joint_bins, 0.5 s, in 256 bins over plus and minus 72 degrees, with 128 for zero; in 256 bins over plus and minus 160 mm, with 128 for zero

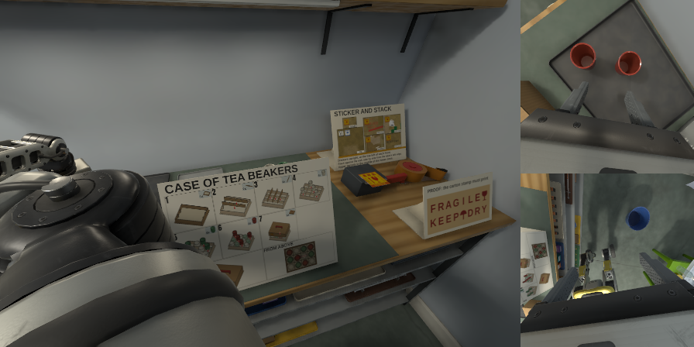R joints 139 45 -107 107 -53 99 -121, 358 -185 403, 0 0 -100, 0 -100 0, 110. L joints 91 139 -106 73 -103 59 48, -90 772 117, -11 36 -93, 96 30 0, 66. Torso joints 440. Base. Head 52 36. Camera 94 69 526, 49 63 -59, 79 -61 0

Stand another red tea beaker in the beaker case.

128 128 128 128 128 128 128 255 137 117 123 86 136 125 112 153 128 128 128 128 128 128
